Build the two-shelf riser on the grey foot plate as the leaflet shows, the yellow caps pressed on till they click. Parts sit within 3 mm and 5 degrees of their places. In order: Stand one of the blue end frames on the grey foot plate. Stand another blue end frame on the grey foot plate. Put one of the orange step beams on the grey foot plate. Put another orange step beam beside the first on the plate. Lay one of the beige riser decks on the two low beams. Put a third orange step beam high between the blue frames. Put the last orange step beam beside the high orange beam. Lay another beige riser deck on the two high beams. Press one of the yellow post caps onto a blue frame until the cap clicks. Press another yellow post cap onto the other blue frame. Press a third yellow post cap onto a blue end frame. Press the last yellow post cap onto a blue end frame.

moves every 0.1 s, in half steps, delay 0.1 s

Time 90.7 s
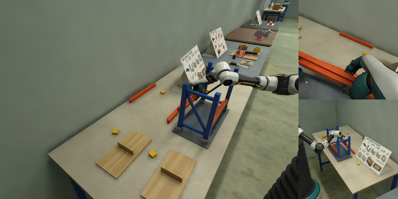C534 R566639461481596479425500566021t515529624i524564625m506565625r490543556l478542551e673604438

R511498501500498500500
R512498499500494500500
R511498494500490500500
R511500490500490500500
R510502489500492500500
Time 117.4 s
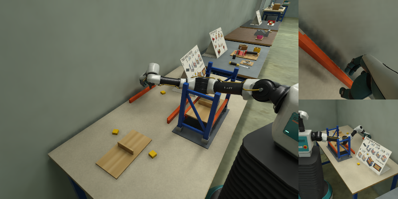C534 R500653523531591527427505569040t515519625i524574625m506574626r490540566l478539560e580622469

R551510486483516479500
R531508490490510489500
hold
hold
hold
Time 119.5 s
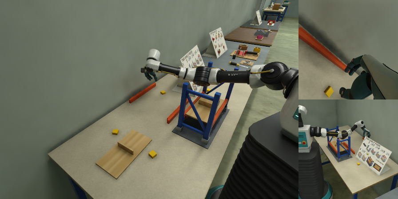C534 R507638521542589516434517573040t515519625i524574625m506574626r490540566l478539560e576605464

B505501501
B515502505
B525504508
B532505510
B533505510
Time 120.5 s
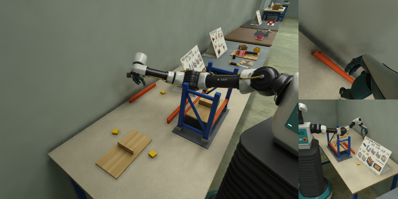C534 R487638506541589518431517571040t515519625i524574625m506574626r490540566l478539560e559605452

hold
hold
hold
hold
hold
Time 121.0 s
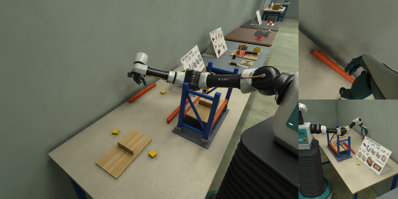C534 R488638505541589518431517571040t515519625i524574625m506574626r490540566l478539560e559605451

R508498502502500501500i500499500
R507512519509500504500
R508528539518498508500
R510542558524494514500
R511548565529490518500t500501500
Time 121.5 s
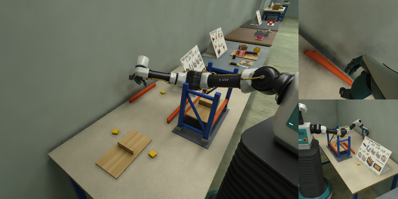C534 R488644514536589528430506571040t515519625i524573625m506574626r490540566l478539560e565607456

R512550559527486517500
R511548547522482515500
R509538528513484510500
R508528515507486508500
R507514503
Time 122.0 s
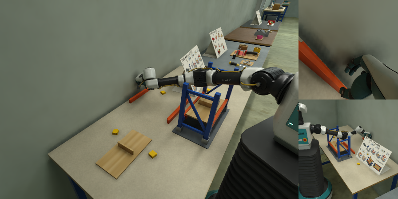C534 R489656526521586547421486560039t515520625i524573625m506574626r490540566l478539560e577607466

R507502499501496503500
hold
hold
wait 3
R506492496m500500499
hold
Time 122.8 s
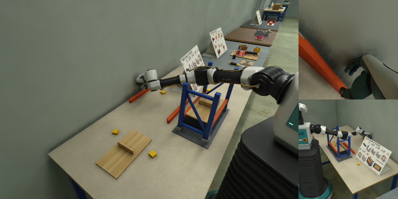C534 R489657526519586547421485559039t515520625i524573625m506574626r490540566l478539560e578605467

hold
hold
R503510499m500501501
R500526500
R500546500
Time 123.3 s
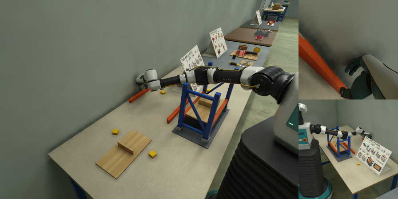C534 R489658526519586547421485559038t515520625i524573625m506573625r490540566l478539560e577609464

R500552500501500498500t500501500m501500500
R499542497t500507499i500497500m500498499r500500499
R500522496t501514497i499494499m500495498r500500497l501500498
Rt501520495i499490498m500493497
Rt499495501i500501500m501504501r500500501l500500501
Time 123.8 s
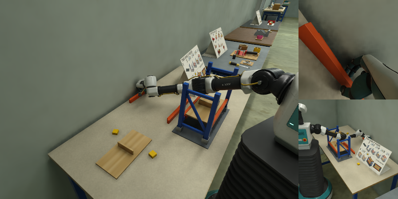C534 R488667526519586548421485559024t516529623i523569625m506567624r490540564l479539558e573617458

Rt499491502i501504501m501506502
Rt500502500i500500501m500499500r500500501l500500501
Rt501515496i500493499m500494498r500500497l501500498
Rt502524493i499488497m500489496
Rt502519494r500500497l501500497
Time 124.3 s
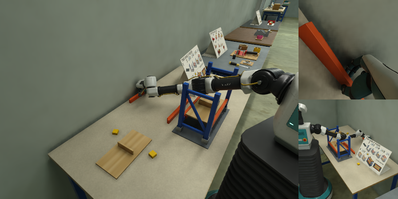C534 R488668526519586548421485559022t515529623i523566625m506567624r490540564l479539558e573617458

Rm500490497r500500497
Rl501500497
Rr500500497
Rl500500498
Rm499490496r500501497l500500498
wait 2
Rr499501499l500501499
R504496495
hold
Rr500501499l500501499
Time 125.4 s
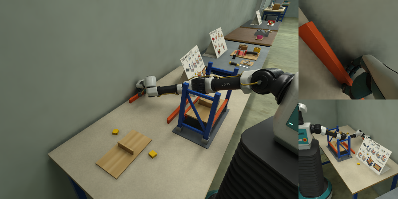C534 R488668526520586547421486559021t515530623i523566624m506567624r490542556l478541551e573617458

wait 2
R510494493
R519494487
R525494485
R526494483t502514496i499494499m500492498r500501500l500501500
R517496488t500505499i500498500m500497499
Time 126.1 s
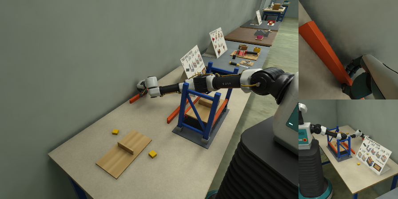C534 R491668524519586548420485559021t516530623i523566624m506567624r490542556l478541551e579613464

Rt500499500i500501500m500501500r500499500l500499500
Rt499497500i500503500m500503500r500499500l500499500
Rt500496500i500503500m500504500
hold
Rt500497500m500501500r500499502l501500501
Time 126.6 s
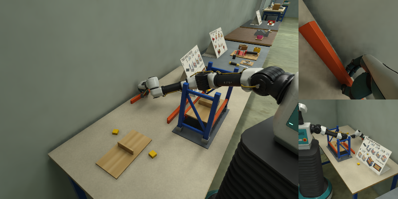C534 R492668523520586547421486559029t515527623i523569625m506571625r490542556l478541551e580612465

Rt500497500
Rt500497501l501500502
R503492499497500492500r500501501
R500490500494500484500t500499500
R498492499493502481500i500501500r500500502l500500502
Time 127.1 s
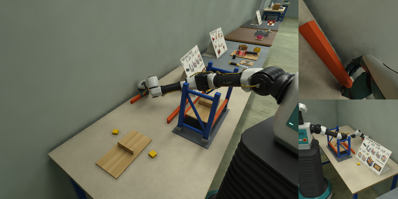C534 R492667524524586545420491559033t515523624i524570625m506571625r490541559l479541553e577614462

R500494496492502483500t500499500m500501500r500500503l500499504
R503496495494500489500i500502500r500500504l500499504
R504496495r499500503l500499504
Rl500500502
Rt500499500r500500502
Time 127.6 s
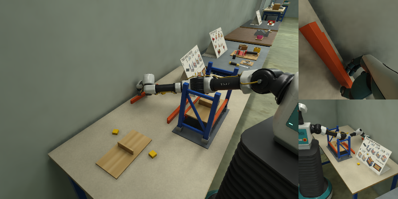C534 R492667523532585542420500560035t515522624i524572625m506572625r490541563l478539559e570616456

Rl501500501
R504494497502502501500r500500502
R504494497502506501500r500499501
R504496497500508500500t500504500i500496500m500496500r500499501
hold
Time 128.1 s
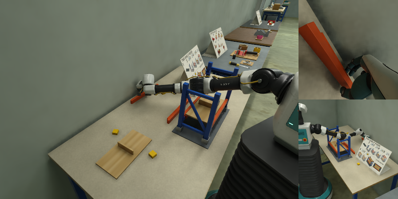C534 R492667524533585541422500563034t515522624i524571625m506571625r490540566l479539560e568616454

Rt500504500i500496500m500496500
R506494496t500503500i500496500m500496500
Rt500503500i500496500m500496500
Rt500503500i500496500m500496500
Rt500499500i500501500m501500500
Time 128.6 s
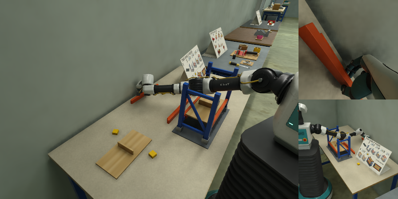C534 R491667523533585541422500563025t515526624i524566625m506566625r490540566l479539559e568616453

Rt501507498i500497499m500497498r500500499l500500499
Rt502516496i499493498m500493497r500500497l500500497
Rt502522493i499490497m499490496
Rr500500497l501500497
Ri498490497m499490496r500500497
R506488496l501501498
R506478496r500500497l500501498
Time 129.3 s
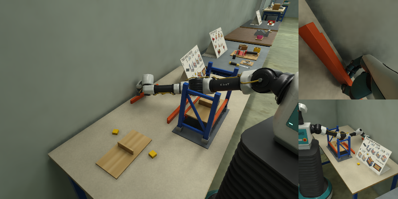C534 R492667523533585541422500563021t515529624i523565625m506565624r490540561l479540555e568616454

R505464498i499489497l500500498
R505452498r500501497l500500498
R506448496
R504454495
R504466495t501520494r500501499l500501499
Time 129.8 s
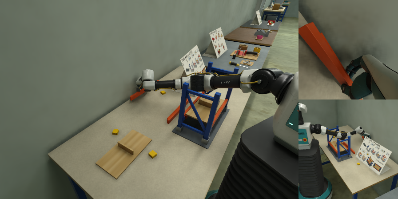C534 R491658523533585541422500563021t515529624i523565625m506565624r490541558l479540552e571611459

hold
hold
Rm500490497r499501499l500501499
R506494496
hold
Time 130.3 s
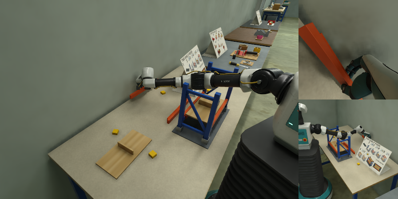C534 R491656523533585541422500563021t515529624i523564625m506564625r490542556l478542551e571610460

hold
hold
hold
hold
R507494499
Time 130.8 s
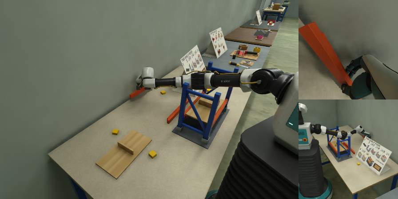C534 R491656523533585541422500563021t515529624i523564625m506564625r490542556l478542551e571610460

hold
hold
hold
R494494471493490497500
R482492443485478491500
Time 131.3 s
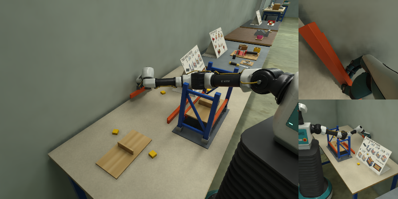C534 R491656522533585540421502561021t515529624i523564625m506564625r490542556l478542551e572610461

R473486417477466487500
R471480402472458485500
R472472394471454486500
R473464392471450486500
R478452397472448489500
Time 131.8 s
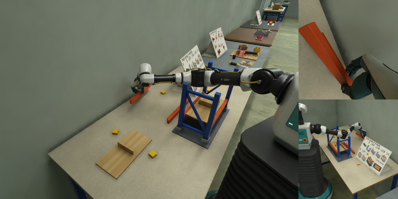C534 R483652498531589533406523525021t515529624i523564625m506564625r490542556l478542551e570606462

R479444399473448492500
R485436405475446493500
R490428409476446495500
R494420418478444501500
R498414424479444503500
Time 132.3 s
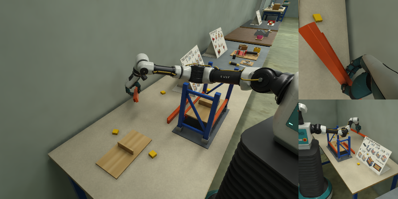C534 R478637473521594526408529473021t515529624i523564625m506564625r490542556l478542551e568599462

R503408433480444504500
R507404437481444507500
R512404446483446512500
R514404456484450515500
R515418467490458513500
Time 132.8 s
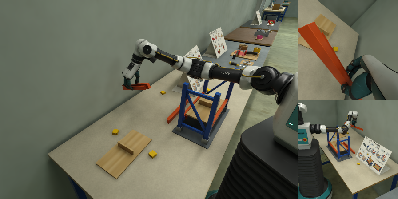C534 R478614458503598518431515429021t515529624i523564625m506564625r490542556l478542551e565592462

R515438478491470509500
R510464487495484506500
hold
hold
hold
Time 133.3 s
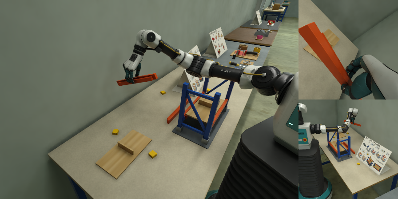C534 R479606455495599515441509419021t515529624i523564625m506564625r490542556l478542551e565590462

hold
hold
R504498497
Rt500520494i499490497m500490496r500501499
hold
hold
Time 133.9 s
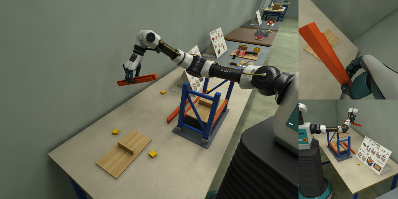C534 R479606455495599514441509420021t515529624i524564625m506564625r490543556l478542551e564590462

R505490498
R505478498e493490492
R505460498e492474489
R504446500e489464486
R505444498e484464482
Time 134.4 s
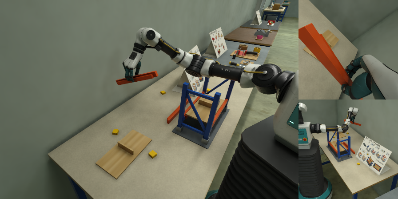C534 R479601455495599514441509420021t514529624i524564625m507565625r490543556l478542551e563585460

R504448497e487464485
R504454497t502520493e492462489
R504458497e494462493
R504460497e494462493
R504466497e501462498
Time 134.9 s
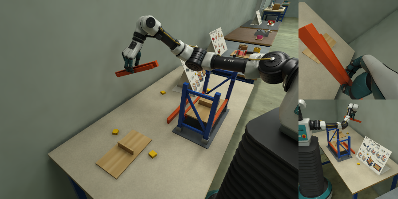C534 R479589455495599514441509420021t514529624i524564625m507565625r490543556l478542551e562576458

R504480497e505472503
R505492498e504486502
hold
hold
hold
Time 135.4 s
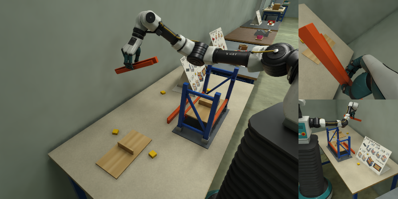C534 R479586455496599515441509420021t514529624i524564625m507565625r490543556l478542551e563572459

hold
hold
B497499501
Rt503520493m499489495 B492497502
B487495503
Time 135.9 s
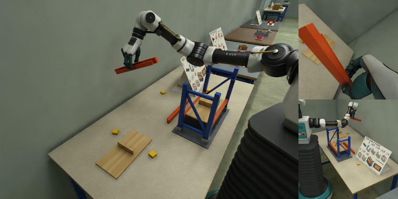C534 R479586455496599515442509419021t515529624i524564625m506564625r490543556l478542551e563572460

B483493504
B479491504
B475489505
B472488507
B468486508
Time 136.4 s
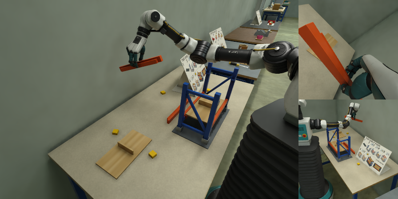C534 R486586463495599514443509418021t515528624i524564625m506564625r490543556l478542551e570572468

B464485508
B461483508
B459483509
B456481510
B455481510
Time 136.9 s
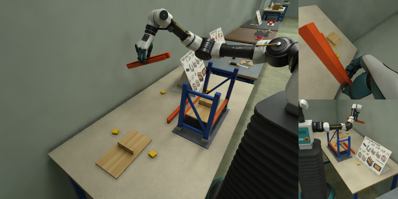C534 R497586476495599514446509416021t515528624i524564625m506564625r490543556l478542551e581572484

B453480510
B452479511
B451479511
B451479511
B452479511
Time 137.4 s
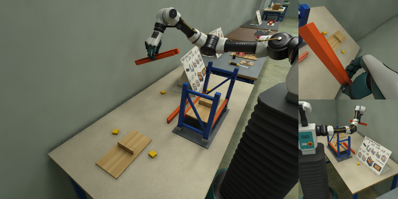C534 R510586492494599514449509414021t515528624i524564625m506564625r490543556l478542551e593572503

B453480511
B454481510
B455481510
B457482510
B460483509
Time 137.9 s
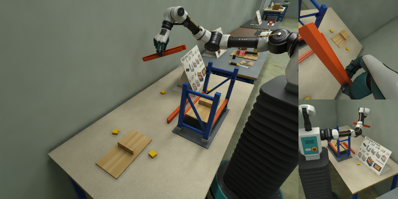C534 R521586508494599514453509412021t515528624i524564625m506564625r490543556l478542551e604572522

B462484509
B466485508
B469486507
B472488506
B476490505
